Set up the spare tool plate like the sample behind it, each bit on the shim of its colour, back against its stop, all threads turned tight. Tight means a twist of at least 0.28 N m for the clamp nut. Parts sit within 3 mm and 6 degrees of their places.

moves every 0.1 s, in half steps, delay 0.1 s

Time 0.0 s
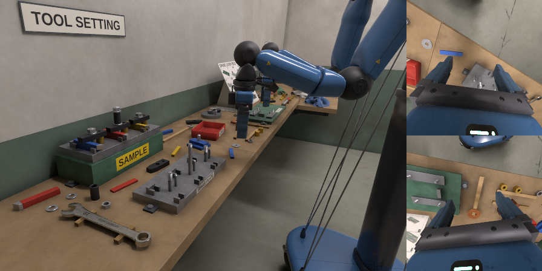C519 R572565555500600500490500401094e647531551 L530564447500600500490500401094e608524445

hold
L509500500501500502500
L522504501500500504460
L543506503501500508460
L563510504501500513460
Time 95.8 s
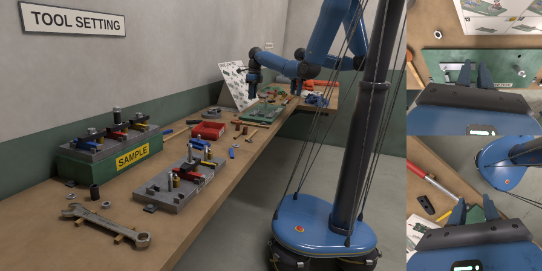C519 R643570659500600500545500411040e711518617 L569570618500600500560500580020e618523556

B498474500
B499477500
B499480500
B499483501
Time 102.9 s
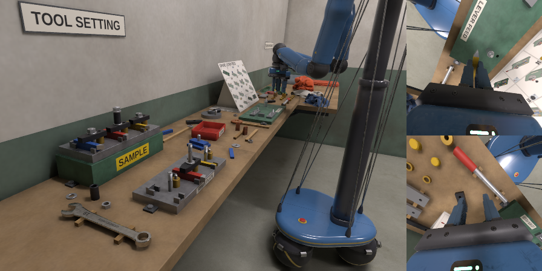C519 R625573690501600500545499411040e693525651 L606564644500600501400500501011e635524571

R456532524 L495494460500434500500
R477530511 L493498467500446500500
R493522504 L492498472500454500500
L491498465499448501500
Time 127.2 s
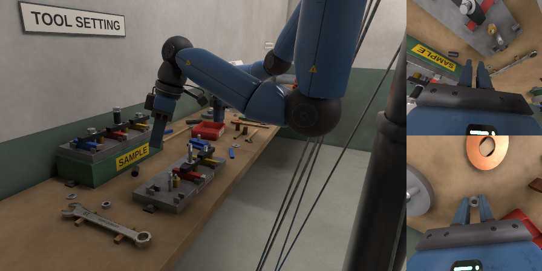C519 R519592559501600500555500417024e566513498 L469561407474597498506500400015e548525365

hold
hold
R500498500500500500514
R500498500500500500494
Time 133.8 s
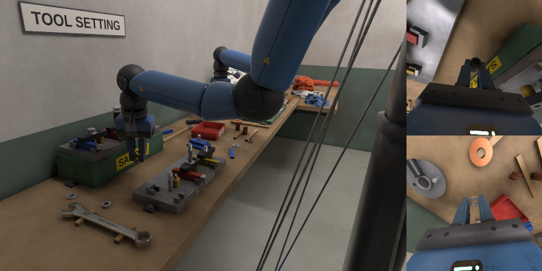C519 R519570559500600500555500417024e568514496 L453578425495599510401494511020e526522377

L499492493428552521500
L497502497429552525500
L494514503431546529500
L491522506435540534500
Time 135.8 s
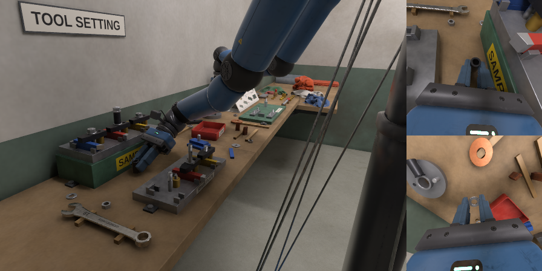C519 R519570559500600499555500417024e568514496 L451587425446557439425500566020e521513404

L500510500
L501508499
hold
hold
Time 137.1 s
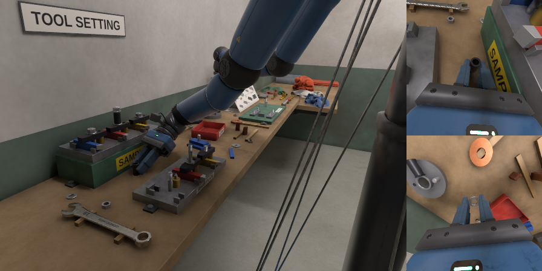C519 R519570559500600499555500417024e568514496 L451589425446558439425500566030e520511406

hold
hold
hold
R497498486 L500484500
R495498466 L500470500
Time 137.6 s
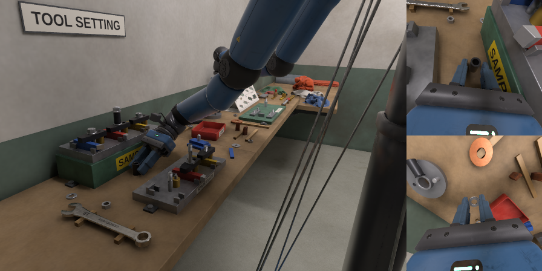C519 R519570559500600499555500417024e568514496 L451588425446557438425500566033e520511406

R492496435 L501456499
R489494407 L504450496506494497500
R485494385 L514460489523480486500
R485494374500500500500 L520476483538464476500
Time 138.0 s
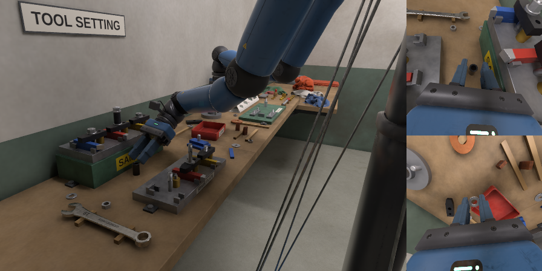C519 R517569543500600500555500417024e571518488 L452579425450562439422499563033e524515400

R484494370 L520490486548446475500
R482494371 L518496493554434475500
R481496373 L513498499557428480500
R482496371 L508500503555424488500
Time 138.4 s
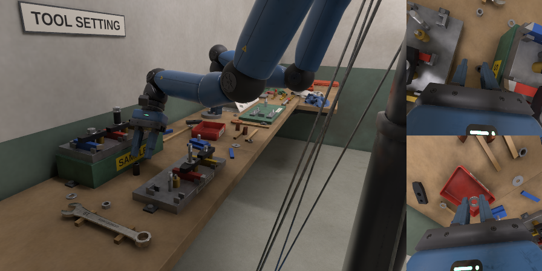C519 R513568515500600501555501417024e578523473 L456577423487589455403498525033e520517393

R484494370 L504502504554424497500
R484494370 L500500506552424507500
R482494371 L496500504549424516500
R482494371 L490498504545426523500
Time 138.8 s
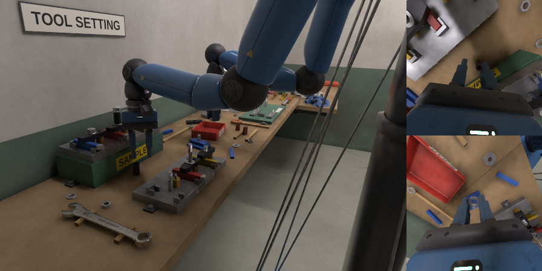C519 R509567486500600501555501417024e584525465 L456577424502600493406499467033e520519384

R482494371 L487498504538434524500
R482496371 L487500504530444521500
R481500375 L492506503517464514500
R481506384 L496512501507484507500
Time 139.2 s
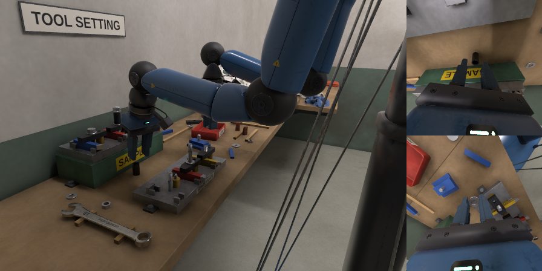C519 R505566458500600501555501417024e584525462 L454577425483597516431500428033e531524375

R485518405 L497510500503496503500
R488526431
R493526462
R497522486500500500500 L501498501
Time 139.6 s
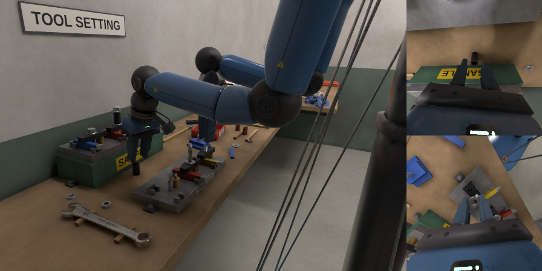C519 R502570440500600500556500417024e579524458 L453578424481597517434500425033e533524373

R499514499
hold
hold
R500498500
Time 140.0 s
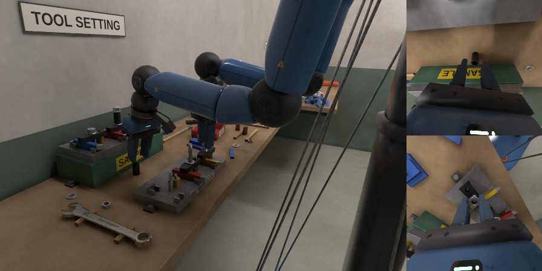C519 R502572439500600500555500417024e579524458 L453578425481597517434500425033e533524373

L499502499
L496508501
L491516506
L490522507
L491528506
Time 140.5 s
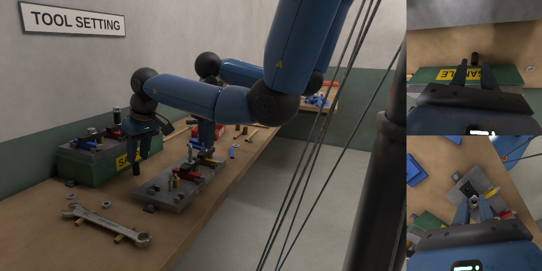C519 R502572439500600501555500417024e579524458 L452580425481597517434500425033e532524374

L497534503
L500534500
L500526500
L500516500
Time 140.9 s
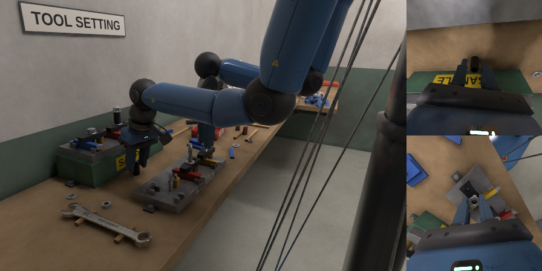C519 R502572439500600501555500417024e579524458 L451587426481597517434500425033e531523375

hold
L500502500
L500500500500498500482
hold
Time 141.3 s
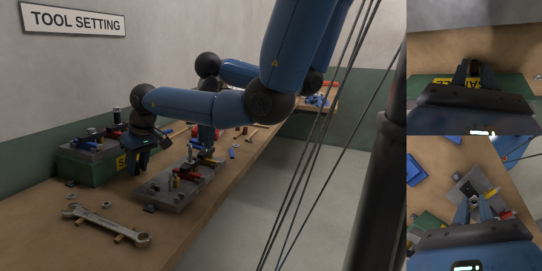C519 R502572439500600501555500417024e579524458 L451590426481597517434500425033e530523375

hold
hold
hold
hold
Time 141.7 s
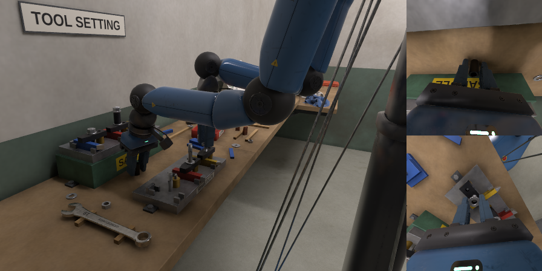C519 R502572439500600501555500417024e579524458 L451590426481597517434500425022e530523375

hold
hold
R503488503 L500486500500500500492
R507478513 L503470500
R520476537 L514444497
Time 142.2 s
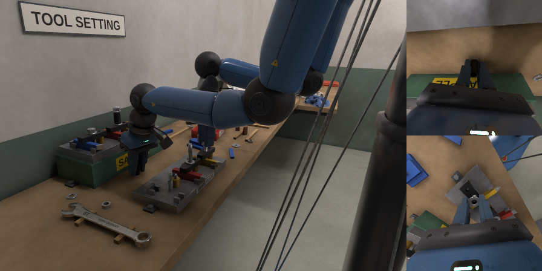C519 R502571439500600500555500417024e579524458 L451588426481597517434500425020e531523375

R532482564 L530424493
R542496579 L558416488
R545506585500500500500 L582418483
R539508574 L598426479
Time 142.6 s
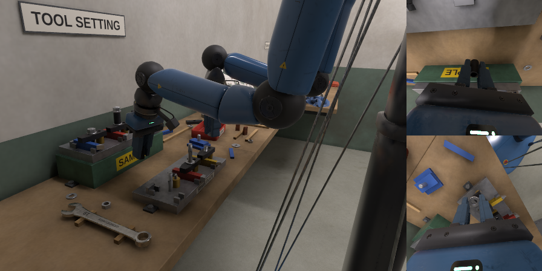C519 R508568452500600500555500417024e586525461 L458574424480597517434500425020e537525372

R529508555 L602436478
R518506538 L598450476
R511504523 L588462478
R504502510 L572482482
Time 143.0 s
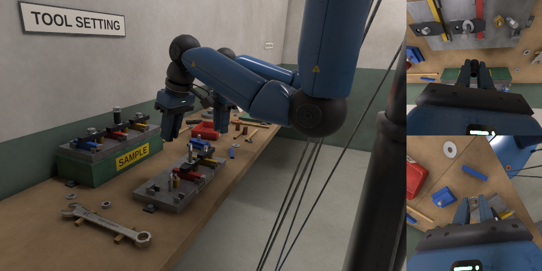C519 R515570465500600500555500417024e594525462 L479559420480597517434500425020e551525362

L555500488
L531512495
L513518499
hold
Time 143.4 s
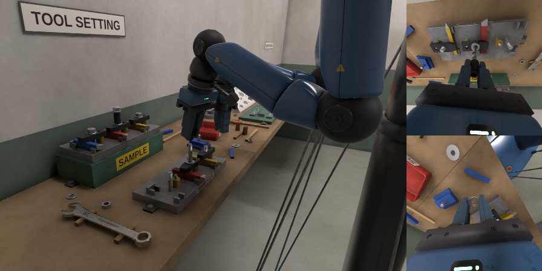C519 R516570466500600500556500417024e594525462 L491558417480597517434500425020e558524354

L500504500
hold
hold
hold
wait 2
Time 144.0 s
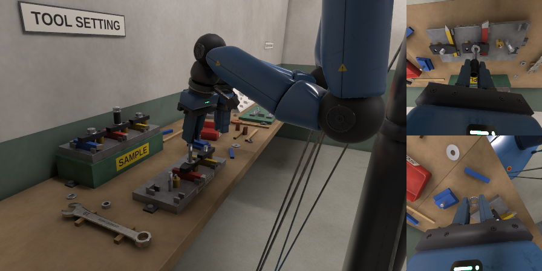C519 R516570466500600500555500417024e594525462 L491560417481597517434500425020e559524354

L500500500
L499502501
L500506500
L500508500
L500510500
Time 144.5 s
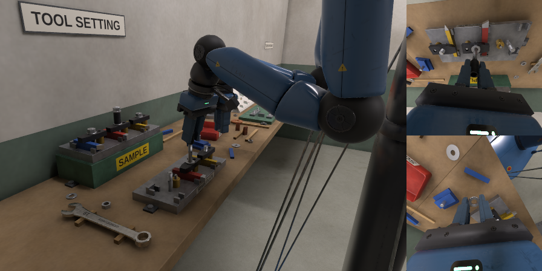C519 R516570466500600500555500417024e594525462 L491561417481597517434500425020e559524354

L500508500
L501504499
L500502500
L500500500
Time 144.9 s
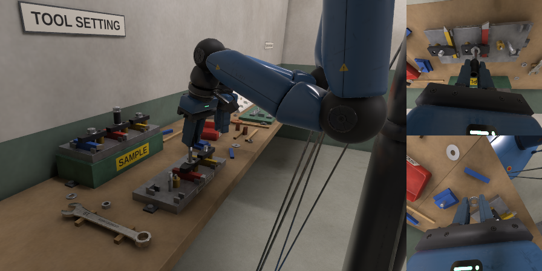C519 R516570466500600500555500417024e594525462 L491562417481597517434500425020e559524354

hold
hold
L500514500
L500528500
L500538500
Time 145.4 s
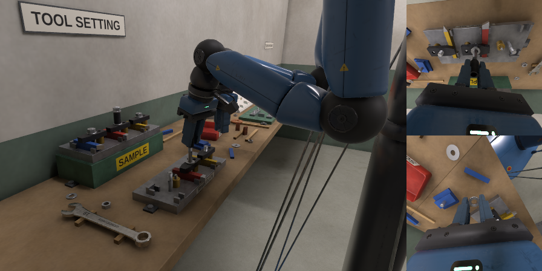C519 R516570466500600500555500417024e594525462 L491563417481597517434500425020e559524353

L500538500
L501532499
L501522499
L500514500
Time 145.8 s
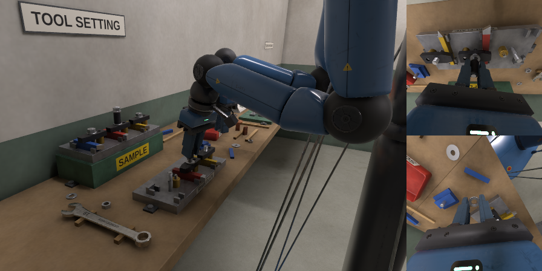C519 R516570466500600500555500417024e594525462 L491571417481597517434500425020e560524352

L500510500
hold
hold
L500500500500502500510
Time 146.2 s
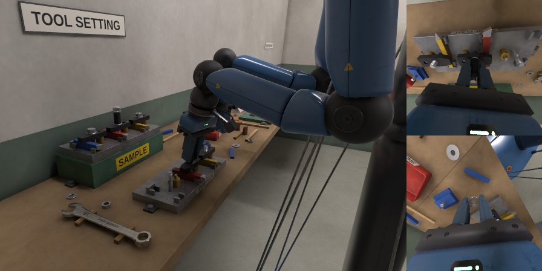C519 R516570466500600500555500417024e594525462 L491574417481597517434500425020e561523352

L500500500500502500508
hold
hold
hold
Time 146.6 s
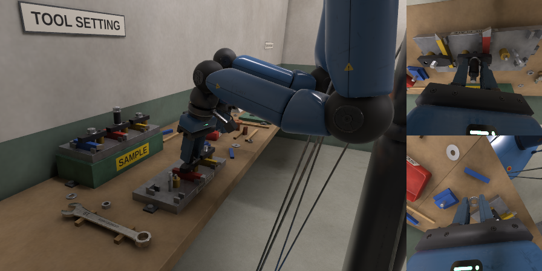C519 R516570466500600500555500417024e594525462 L491574417481597517434500425029e561523352

hold
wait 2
L500488500
L500472500
L500448500
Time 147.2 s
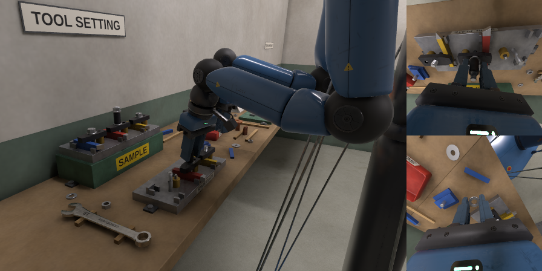C519 R516570466500600500555500417024e594525462 L491572417481597517434500425028e561524352

L501432499500502500500
R494496489 L500430497500506500500
R487494473 L500440492500510500494
R476488450 L502468476499522499500
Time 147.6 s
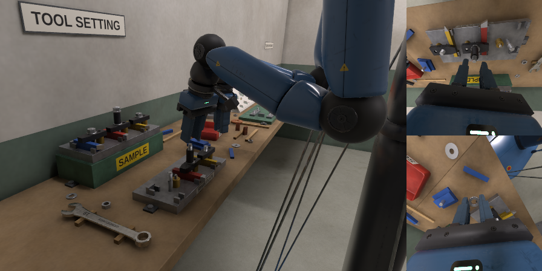C519 R515569464500600500555500417024e594525462 L491558416481597518431500427028e559524354

R466484429 L500498458497538497500
R458484415 L500524441496556499500
R458490412 L500540432496566499500
R465506428 L503544432496568499500
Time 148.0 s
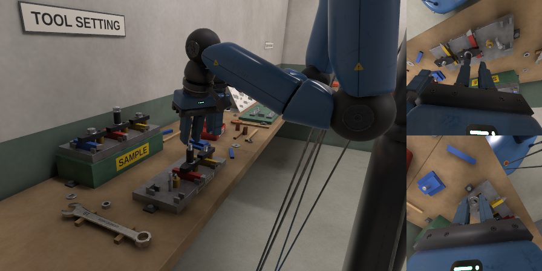C519 R507567448500600501556500417024e586525461 L491559406489597521411500454022e563523355

R475520449 L502540439497562500500
R486524474 L502534451497550500500
R497522494 L502528459496538501500
R501512501 L500520472496524501500
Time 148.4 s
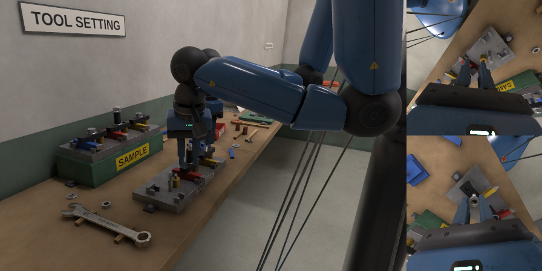C519 R502571439500600500555500417024e579524458 L491567394499598522400500494022e568523359

L502512482497512500500
hold
L500502497500502500500
hold
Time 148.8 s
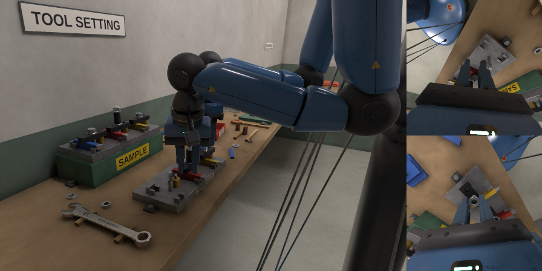C519 R503572439500600500555500417024e579524458 L492570390501598521400500503022e568523360

hold
hold
R500500500
R499504499
R499506499
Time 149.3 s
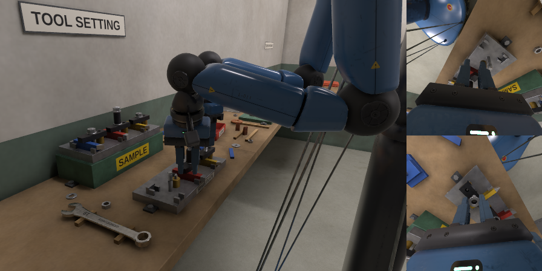C519 R503572439500600500555500417024e579524458 L491570390501598521400500503022e568523360

R500508500
R500510500
R500512500
R500512500
